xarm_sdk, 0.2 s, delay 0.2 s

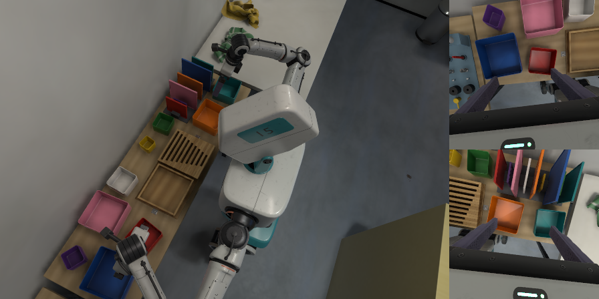R 338 -396 1093, 19 0 -98, 0 -100 0, 128. L 340 394 1093, 19 0 -98, -1 -100 0, 128. Base. Camera 108 425 2172, 8 -43 -90, -92 -37 10
right.set_servo_cartesian([337.8, -396.4, 1092.6, -179.7, -11.1, -0.2])
right.set_gripper_position(850)
left.set_servo_cartesian([340.5, 394.2, 1092.8, 179.9, -10.7, -0.4])
left.set_gripper_position(850)
base.move(0.0, 0.0, 0.0)

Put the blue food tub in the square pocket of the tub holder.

right.set_servo_cartesian([338.9, -394.7, 1092.9, -179.8, -11.1, -0.2])
left.set_servo_cartesian([340.0, 395.4, 1092.7, 179.9, -10.9, -0.4])
base.move(5.0, 0.0, -1.2)
